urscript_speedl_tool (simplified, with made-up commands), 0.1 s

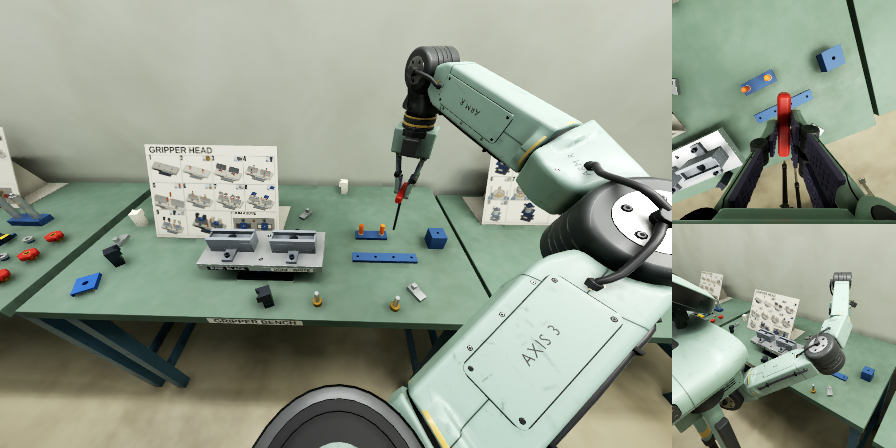R 170 299 485, 0 100 0, 89 0 -46, 15. Base. Head 1 41. Camera 537, 0 65 76, 100 0 0

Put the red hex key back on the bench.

speedl(in_tool([0.071, 0.070, 0.028, -0.07, 0.03, 0.71]), a=5)
rq_move(255)
set_base([0.000, 0.000, 0.00])
set_head([0.00, 0.00])
